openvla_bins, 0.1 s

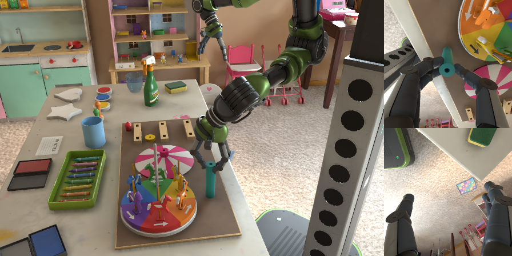R 100 -353 1689, -1 86 51, -76 -33 55, 126, tips 0 -75 146, 12 74 147, -12 74 147. L 52 105 997, 0 87 50, -97 -12 22, 16, tips 0 17 144, 12 -15 146, -12 -17 146. Base. Camera 707, 0 -87 -50

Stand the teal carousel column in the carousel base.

128 128 128 128 128 128 255 128 128 128 128 128 128 128 128 128 128 128 127 128 128 128 2 128 128 128 128 129 128 128 129 128 128 128 128
